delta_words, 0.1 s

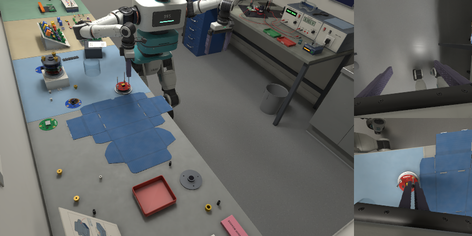R -180 825 1221, 0 100 0, 27 0 -96, 9. L 318 713 1395, 0 100 0, -86 0 -50, 128. Base. Camera 948, 8 68 73, 99 -11 0

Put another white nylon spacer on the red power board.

R down 4 close 9 L right 0
